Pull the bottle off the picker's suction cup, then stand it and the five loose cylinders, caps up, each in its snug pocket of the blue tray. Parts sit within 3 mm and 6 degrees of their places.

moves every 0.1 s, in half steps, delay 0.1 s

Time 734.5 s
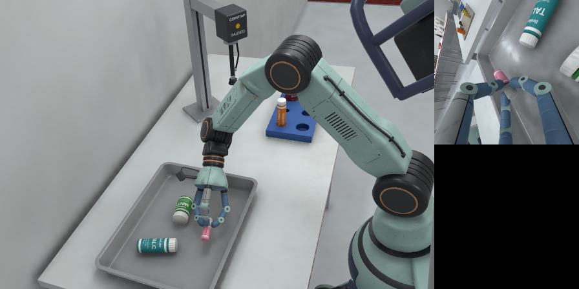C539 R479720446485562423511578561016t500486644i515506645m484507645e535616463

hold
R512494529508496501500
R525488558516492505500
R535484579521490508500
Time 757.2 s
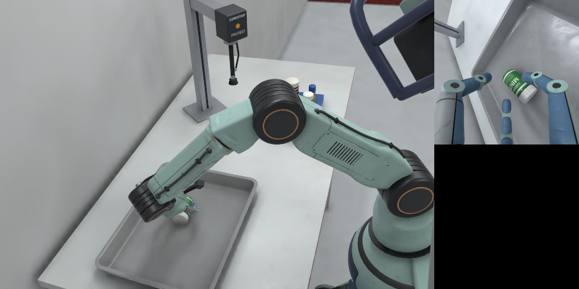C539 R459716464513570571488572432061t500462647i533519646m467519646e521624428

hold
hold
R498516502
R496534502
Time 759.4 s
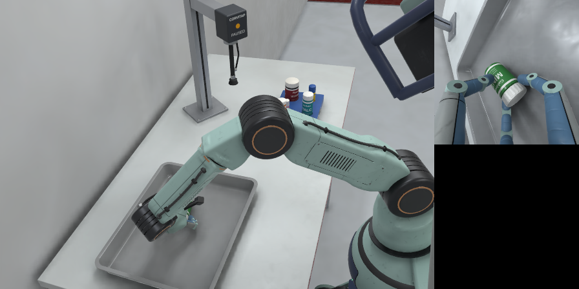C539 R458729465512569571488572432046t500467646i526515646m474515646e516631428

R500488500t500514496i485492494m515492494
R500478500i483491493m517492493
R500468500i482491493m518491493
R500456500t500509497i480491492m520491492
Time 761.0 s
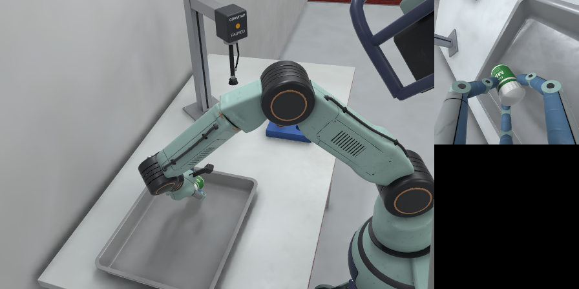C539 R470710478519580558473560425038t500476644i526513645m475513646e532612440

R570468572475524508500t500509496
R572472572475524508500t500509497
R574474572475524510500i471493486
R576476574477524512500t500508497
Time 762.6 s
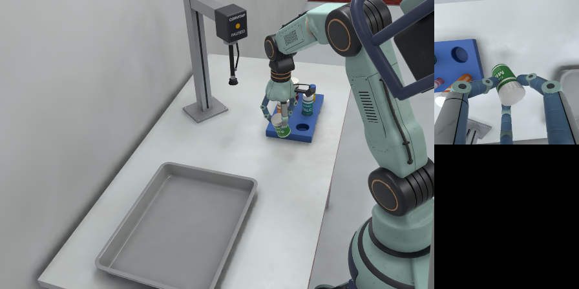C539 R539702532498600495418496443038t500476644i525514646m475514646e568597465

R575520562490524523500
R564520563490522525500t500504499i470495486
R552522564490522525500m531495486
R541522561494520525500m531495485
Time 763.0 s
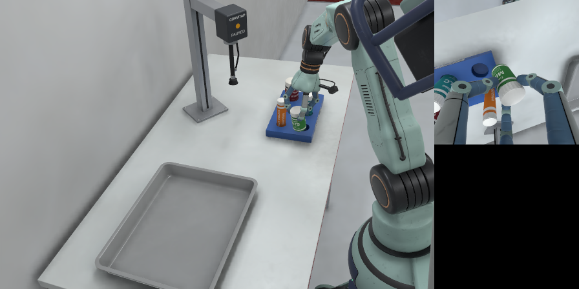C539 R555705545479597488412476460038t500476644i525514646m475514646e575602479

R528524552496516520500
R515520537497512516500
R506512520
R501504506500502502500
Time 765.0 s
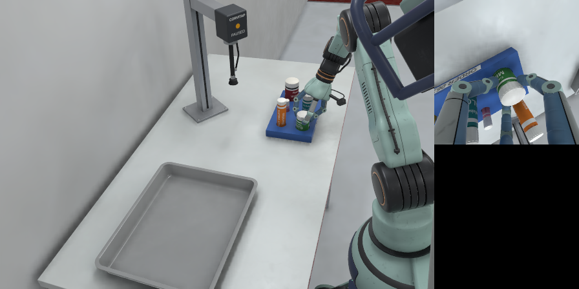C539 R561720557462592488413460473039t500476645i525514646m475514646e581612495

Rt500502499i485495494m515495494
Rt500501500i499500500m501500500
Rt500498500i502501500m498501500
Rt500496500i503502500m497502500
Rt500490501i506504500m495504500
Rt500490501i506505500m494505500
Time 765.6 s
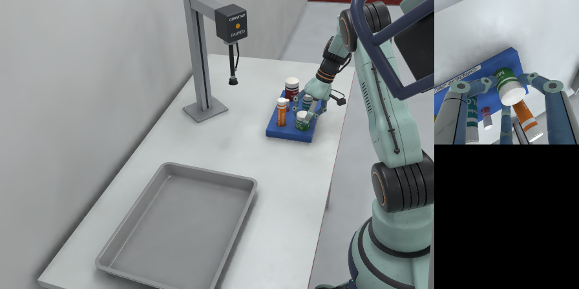C539 R561720557462592488413460473048t500471645i529516646m471516646e581612495

Ri503503500m497503500
Rt500496501
Ri499500501
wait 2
R504476502m500500501
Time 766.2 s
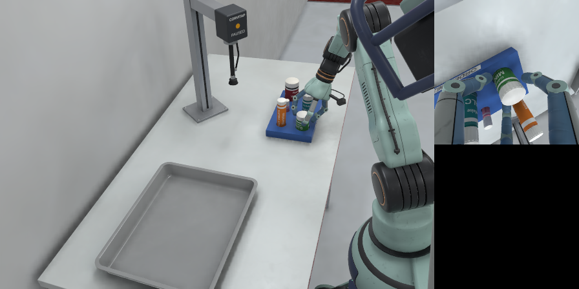C539 R561720557462592488413460473059t500463647i532519647m468519646e581612495

R510450503
R520434496
R527428490t500494500i505503500m495502500
R522424478t500482500i516509500m485508500
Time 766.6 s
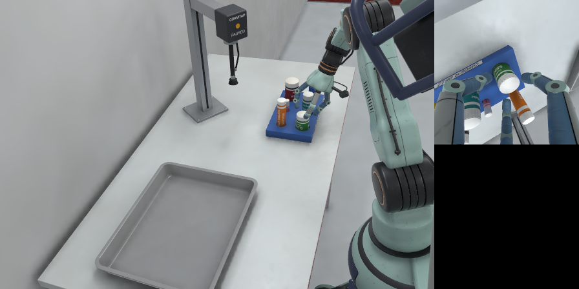C539 R564709557462592488413460473059t500463647i532519647m467519647e583607489

R515424469t500471500i525514500m475514500
R505428463t500465500i531518500m469518500
R499434464t500475500i525514499m475515499
R499446470
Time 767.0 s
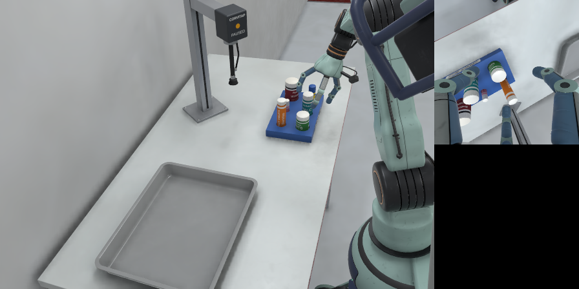C539 R567694551462592488412460473115t500433648i556533648m444532648e583601481

R500460478t500493499
R501478490
Rt500499500
hold
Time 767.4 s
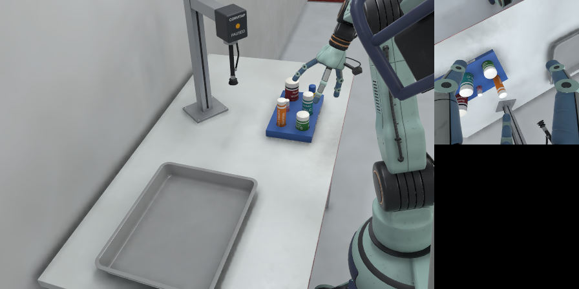C539 R567685546462592488412460473142t500417646i570541647m429541647e583597474

Rt500501500
hold
hold
hold
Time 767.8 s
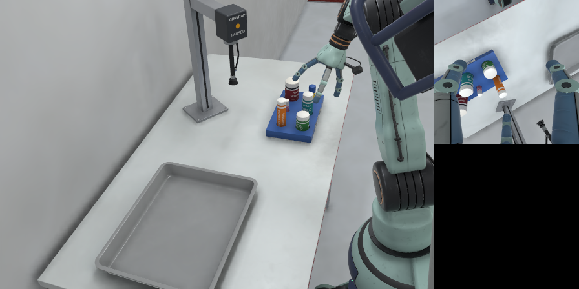C539 R567685546462592488412460473142t500418647i571541647m429541647e583597474

hold
hold
hold
hold
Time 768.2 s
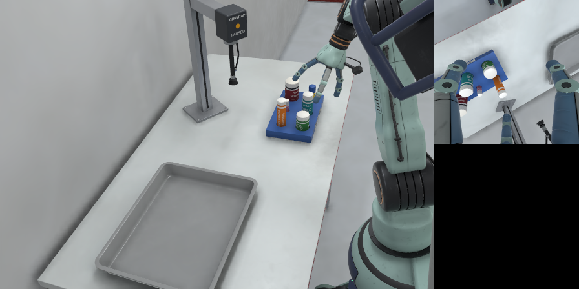C539 R567685546462592488413460473142t500418647i571541647m429541647e583597474

hold
hold
hold
hold
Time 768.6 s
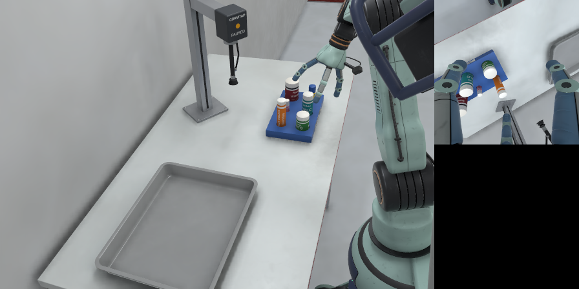C539 R567685546462592488413460473142t500418647i571541647m429541647e583597474

done
